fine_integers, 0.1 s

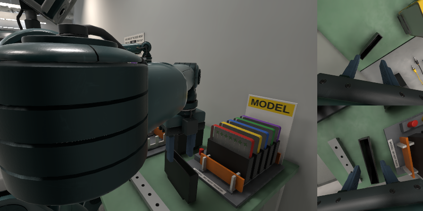R 314 -367 110, 0 0 -100, 99 -16 0, 50. L 562 259 214, 0 0 -100, -65 76 0, 50. Base. Camera 54 -651 358, 53 80 -28, 84 -55 1
31390,-36724,11021,-23919,-20335,39,5007,56242,25905,21375,-10811,29494,-66,5017,0,0,0

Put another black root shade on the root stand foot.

31391,-36724,9021,-23913,-20330,46,5008,56247,25895,21368,-10811,29495,-63,5017,-12,5,0
